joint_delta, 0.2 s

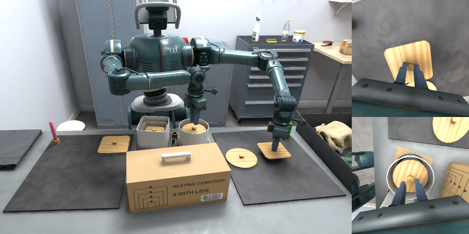R joints 90 -4 -90 93 -90 90 -8, 341 114 147, 0 1 -100, 97 26 0, 23. L joints 94 64 -112 81 -85 72 -105, 484 440 60, 0 -1 -100, 86 -50 0, 19. Torso joints 429. Base. Camera 1248 -148 696, -85 17 -49, 19 98 0

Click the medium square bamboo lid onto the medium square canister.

R500497500496500501498500 L498499500496502499497491 B501508489
